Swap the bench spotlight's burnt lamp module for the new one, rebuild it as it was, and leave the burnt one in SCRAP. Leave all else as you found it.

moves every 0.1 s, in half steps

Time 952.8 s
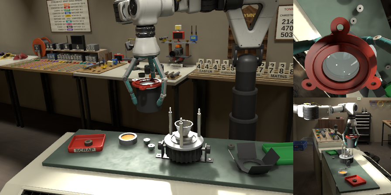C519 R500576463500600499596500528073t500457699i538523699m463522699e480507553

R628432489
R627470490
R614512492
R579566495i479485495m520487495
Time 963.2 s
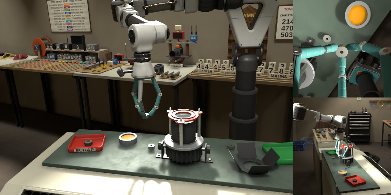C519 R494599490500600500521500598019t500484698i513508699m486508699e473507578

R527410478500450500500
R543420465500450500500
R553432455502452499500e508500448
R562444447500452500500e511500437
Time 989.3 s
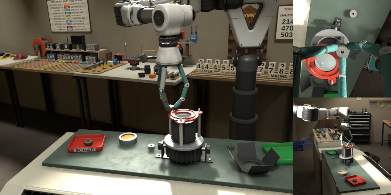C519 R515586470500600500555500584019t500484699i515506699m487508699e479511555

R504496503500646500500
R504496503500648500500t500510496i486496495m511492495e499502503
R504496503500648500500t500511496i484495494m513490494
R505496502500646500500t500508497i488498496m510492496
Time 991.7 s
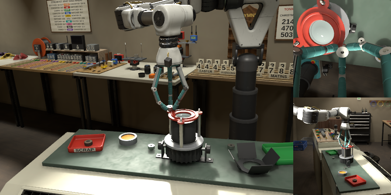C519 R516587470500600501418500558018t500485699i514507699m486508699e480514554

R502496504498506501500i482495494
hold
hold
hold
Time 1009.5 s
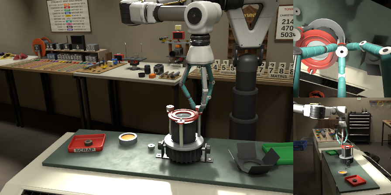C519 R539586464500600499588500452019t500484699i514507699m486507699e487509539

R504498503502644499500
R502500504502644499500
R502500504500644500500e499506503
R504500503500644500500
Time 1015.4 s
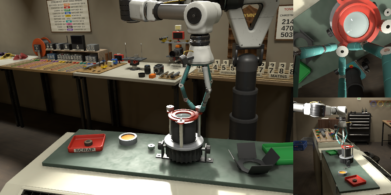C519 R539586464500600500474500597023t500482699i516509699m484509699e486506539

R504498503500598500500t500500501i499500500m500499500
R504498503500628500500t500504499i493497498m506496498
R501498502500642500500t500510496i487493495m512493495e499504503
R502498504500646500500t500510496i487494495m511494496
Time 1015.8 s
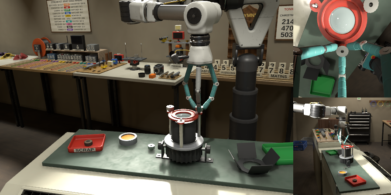C519 R539586464501600500535500594020t500483699i515508699m487508699e486507539

R502496504501646502500
R504496503501646502500i488496496e497500504
R504496503500646500500m510493496
R504496503500648500500t500510497i487495496m511492496
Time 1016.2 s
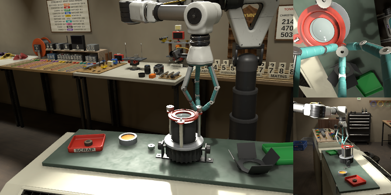C519 R539586464500600500588500547019t500484699i515507699m487508699e487507539

R504496503500648500500t500508497i488496496m509493496
R504496503500648500500i488497496
R504496503500646500500e499506503
R504496503500646500500
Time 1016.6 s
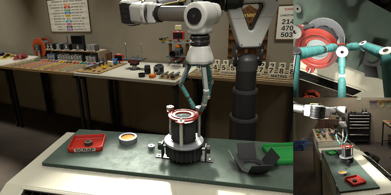C519 R539586464500600500594500466019t500484698i514508699m486507699e487509539

R504496503500648500500
R504496503500648500500e500500500
R504496503500648500500
R503496501500646500500
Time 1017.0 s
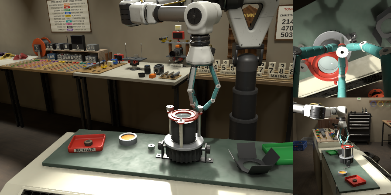C519 R539586464500600500529500404019t500484698i514508699m486508699e487509539

R503496501500646500500
R503496501500648500500t500508498m512493496
R504496503500648500500e499504503
R504496503500648500500
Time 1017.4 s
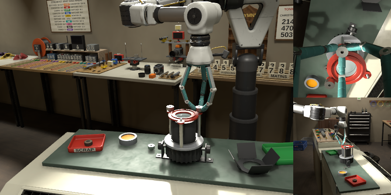C519 R539586464500600500448500414019t500484698i514508699m486508699e487510539

R504496503500646500500
R503496501500646500500i488495496m512491495
R501496502500648500500i487495496e497504506
R502496504500648500500
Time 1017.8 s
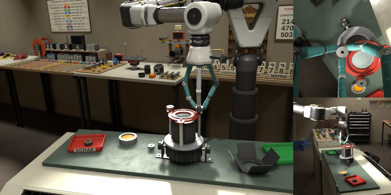C519 R539586464500600500405500470019t500484698i514508699m486508699e487511539

R502496504500640500500
R504496503500600500500
R504496503500556500500t500507498i488496496m511492496
hold
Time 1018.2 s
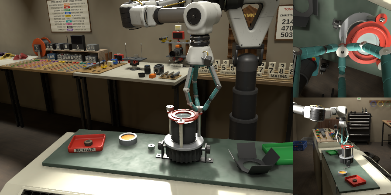C519 R539586464501600500409500542019t500484699i514508699m486508699e487512540

hold
hold
hold
R504496503500498500500t500504499i494498498m505496498
R504496503500490500500t500499500i499500500m500500501
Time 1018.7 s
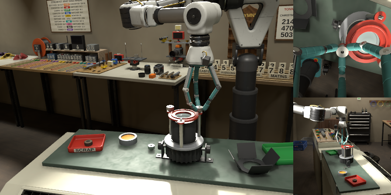C519 R539586464501600500410500544020t500484699i514508699m486508699e487512540

R504496503500450500500i501500500m499500500e498492501
R502496504500406500500t500498500i501501500m499501500
R502498504498372501500t500498500i502501500m498501500
R501498502498358501500t500497500i502501500m498502500
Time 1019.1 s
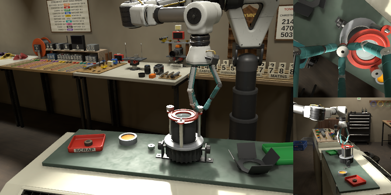C519 R539586464501600500400501504024t500482699i516510699m484509699e487511539

R503498501498354501500i502501500m498502500e498492501
R503498501500352500500t500498500i502501500m498501500
R503496501500352500500t500498500i502501500m498501500
R502498504500352500500
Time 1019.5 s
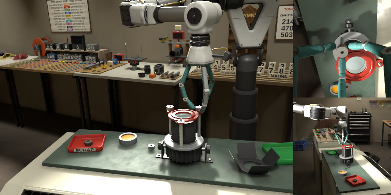C519 R539586464500600500429500429030t500479699i519511700m481511699e487510539

R502498504500352500500t500498501
R502498504500352500500e498492501
R504498503500352500500
R503496501500352500500
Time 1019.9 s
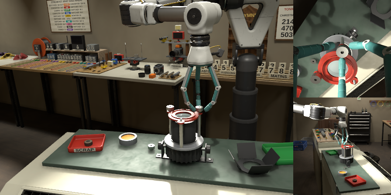C519 R539586464500600500495500400033t500477700i519511700m481511699e487509539

R503496501500352500500
R501498502498352501500e498490501
R504498503498352501500
R502498504498352501500
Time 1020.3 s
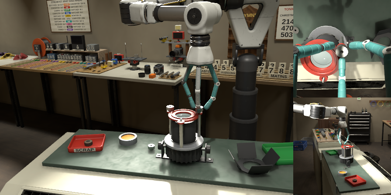C519 R539586464500600500571500430033t500477700i519511700m481511699e487508539

R502496504500354500500
R501496502500354500500
R503498501500352500500e500496500
R504498503500352500500
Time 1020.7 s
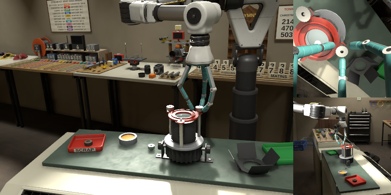C519 R539586464500600500599500515033t500477700i519511700m481511699e486508539

R504498503498352501500
R504496503498352501500
R501498502498352501500e498490501
R501496502500352500500
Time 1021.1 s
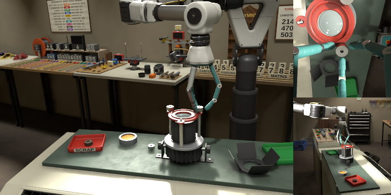C519 R539586464500600500555500584033t500477700i519511700m481511699e486507539

R503498501500352500500
R503496501500360500500
R504498503500398500500
hold
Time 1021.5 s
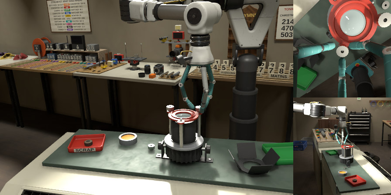C519 R539586464500600500480500598033t500477700i519511700m481511699e487506539

hold
hold
hold
hold
Rt500506500i496497500m504498500
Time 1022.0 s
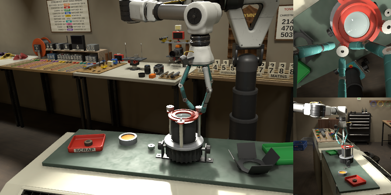C519 R539586464500600500472500596032t500477700i519511700m481511699e487506539

hold
R502498504500506500500t500506500i496497500m504498500
R502498504500518500500t500505500i495498500m504498500
R502498504500556500500t500503499i497499499m502499499
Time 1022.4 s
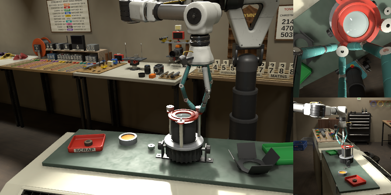C519 R539586464501600500477500597022t500483700i516509700m486509699e487506539

R504498503500596500500t500506497i492496497m506496498e499502503
R504498503500628500500t500510496i487494495m510494496
R503496501499640503500m509493496
R503496501501646502500i488494496e500502500
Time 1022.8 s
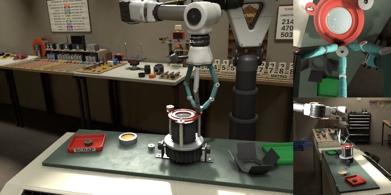C519 R539586464500600500544500590019t500484699i514508699m488509699e487507539

R502496504501646502500
R502496504500648500500m508493497
R502496504500648500500
R502496504500648500500e499506503
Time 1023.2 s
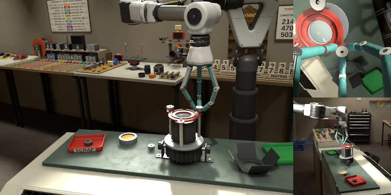C519 R539586464500600500596500528019t500484699i514508699m487508699e487508539

R504496503500646500500
R504496503500646500500
R504496503500646500500e497500504
R504496503500648500500i490493496m508492496
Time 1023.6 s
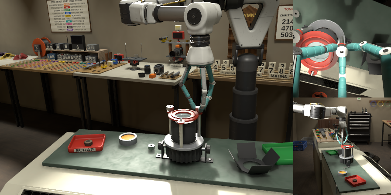C519 R539586464500600500590500457019t500484699i514508699m487508699e487509539

R504496503500648500500
R504496503500648500500
R504496503500646500500
R504496503500646500500e499504503
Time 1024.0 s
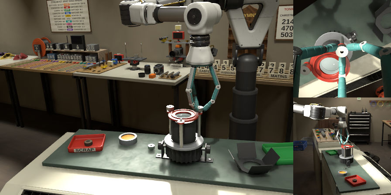C519 R539586464500600500519500402019t500484699i514508699m486508698e487509539

R504496503500646500500
R504496503500648500500t500511497i489491496m511491496
R504496503500648500500t500512496i487490494m512490495
R504496503500648500500t500514495i485489493m514489494e499506503
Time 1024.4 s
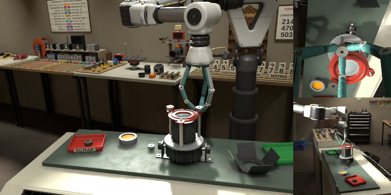C519 R539586464500600500440500420019t500484699i514508699m487508698e487510539

R504496503500646500500
R504496503500646500500t500513496i486489494
R504496503500646500500t500511497i488490495m511490496e497502504
R504496503500648500500t500512496i486489494m513489495
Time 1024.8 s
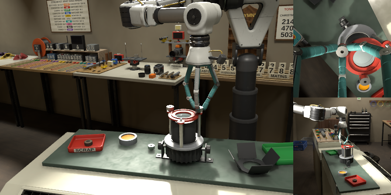C519 R539586464500600500400500490019t500484699i514508699m487508699e487511539

R504496503500640500500t500513496i485489494
R505496502500602500500m513488494
hold
Rt500511497i488490495m510490496
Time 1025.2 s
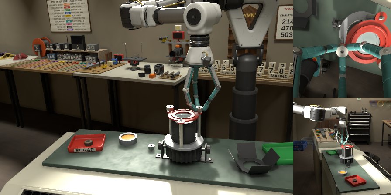C519 R539586464500600500410500543018t500484699i514508699m487508699e487512539

Rt500512496i486489494m512489495
Rt500513495i485489493m513488494
hold
Rt500506498i492494497m506494497
R504496503500496500500t500500501i500500501m500500501
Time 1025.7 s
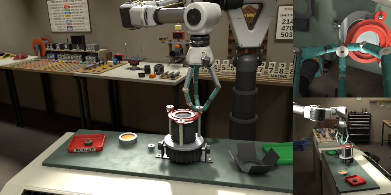C519 R539586464500600500410500544019t500484699i514508699m487509699e487512539

R504496503500472500500t500499500i501500500m499500500
R503496501500428500500t500498500i501500500m498500500e496490505
R503498501498388501500t500498499i501500499m498500499
R503498501498364501500t500497500i502500500m498501500
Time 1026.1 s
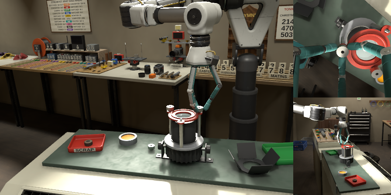C519 R539586464500600500401500515024t500482699i516509699m485509699e487511539

R502496504500356500500t500496500i503502500m497502500
R502496504500354500500m498502500
R501496502500352500500e498492501
R503498501500352500500m499501500
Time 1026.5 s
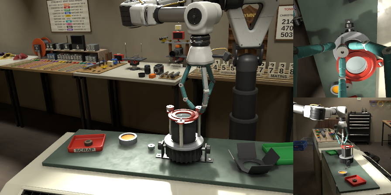C519 R539586464500600500429500430031t500478699i519511700m482511699e487511539

R501498502500352500500i501500500
R502498504500354500500t500499501m499500501
R502498504500354500500e496490505
R504498503500354500500
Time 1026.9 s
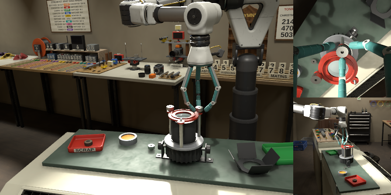C519 R539586464500600500504500400033t500477700i520511700m481512700e487510539

R503496501500352500500
R503498501500352500500
R503498501500352500500
R504498503500352500500m499500500e497494504
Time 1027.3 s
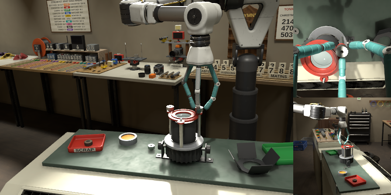C519 R539586464500600500577500436033t500477700i520511700m481511700e487509539

R504496503500354500500
R504496503500354500500
R502498504500354500500
R501498502498352501500e497496504
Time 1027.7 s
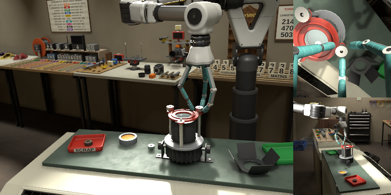C519 R539586464500600500599500514033t500477700i520511700m480512700e487508539

R501498502498352501500
R501496502498352501500
R504496503500354500500e498490501
R504498503500354500500
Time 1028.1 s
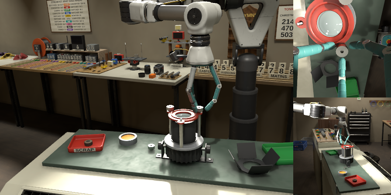C519 R539586464500600500556500583033t500477700i520511700m480511700e487507539

R504498503500354500500
R503498501500352500500
R501496502500352500500
R501496502500352500500e497496504
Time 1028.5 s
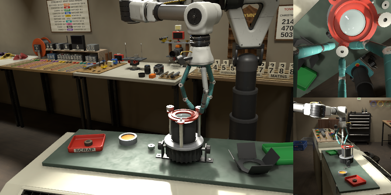C519 R539586464500600500477500597033t500477700i520511700m480511700e487506539

R504496503500378500500
R504496503500422500500
R504498503
hold
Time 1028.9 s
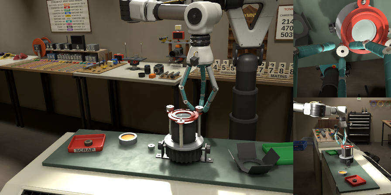C519 R539586464500600500437500578033t500477700i520511700m480511700e487506539

hold
hold
Rt500504500i497499500m503498500
R501498502500502500500t500506500i495498500m505497500
R501498502500506500500t500506500i496498500m505497500
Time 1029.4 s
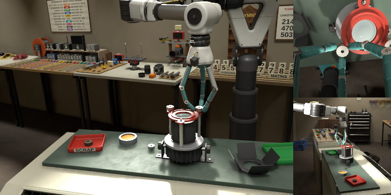C519 R539586464500600501437500578025t500482700i516510700m483509700e487506539

R501498502498518501500t500506500i496497500m505497500
R504498503498556501500t500502499i499499499m502499499
R504498503500596500500t500507497i492495497m508496497e497500504
R502498504500628500500t500512495i485492494m514492494
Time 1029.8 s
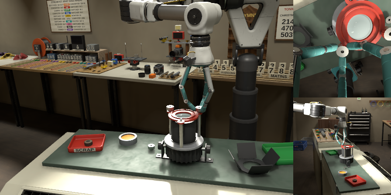C519 R539586464500600500467500594020t500484699i516507699m487509699e487506539

R502496504500640500500t500510497i486495496m510492496
R502496504500644500500m510492496
R504496503500646500500i487497496e499504503
R504496503500646500500t500510496i486496495m512492495
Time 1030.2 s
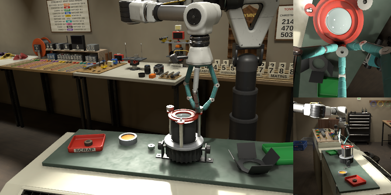C519 R539586464500600500546500589019t500484699i515507699m486508699e486507539

R504496503500646500500t500512496i484495494m514491494
R504496503500646500500
R504496503500646500500i483494494m515490494e500502500
R504496503500648500500t500512496
